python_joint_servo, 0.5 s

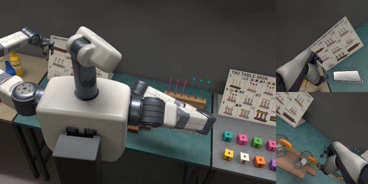R joints 35 49 -60 135 18 -93 75, 430 -174 221, 0 -1 -100, 99 -13 0, 11, tips 15 29 124, 15 65 125, 6 43 73, -10 41 64, -22 39 59. L joints 89 65 -96 93 75 -48 25, 623 363 313, 0 0 -100, -99 17 0, 27, tips 15 -18 124, 15 -76 126, 7 -44 74, -10 -40 66, -21 -39 59. Torso joints 871. Base. Camera -561 -174 1281, 71 1 -71, 8 -99 7
right.servo_j([0.608, 0.861, -1.048, 2.352, 0.323, -1.629, 1.311])
right.gripper.move(0.011)
right.move_thumb(0.015, 0.029, 0.124)
right.move_index(0.015, 0.065, 0.125)
right.move_middle(0.006, 0.043, 0.073)
right.move_ring(-0.010, 0.041, 0.064)
right.move_little(-0.022, 0.039, 0.059)
left.servo_j([1.555, 1.136, -1.676, 1.621, 1.306, -0.845, 0.430])
left.gripper.move(0.027)
left.move_thumb(0.015, -0.018, 0.124)
left.move_index(0.015, -0.076, 0.126)
left.move_middle(0.007, -0.044, 0.074)
left.move_ring(-0.010, -0.040, 0.066)
left.move_little(-0.021, -0.039, 0.059)
torso.move(0.871)
base.move(0.000, 0.000, 0.000)

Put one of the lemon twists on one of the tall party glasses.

right.servo_j([0.533, 1.307, -0.978, 2.296, 0.611, -0.962, 0.906])
right.gripper.move(0.010)
right.move_thumb(0.016, 0.028, 0.124)
right.move_middle(0.006, 0.044, 0.073)
right.move_ring(-0.010, 0.040, 0.066)
right.move_little(-0.022, 0.039, 0.060)
left.servo_j([1.554, 1.136, -1.676, 1.619, 1.307, -0.844, 0.428])
left.move_thumb(0.015, -0.017, 0.124)
left.move_middle(0.007, -0.044, 0.073)
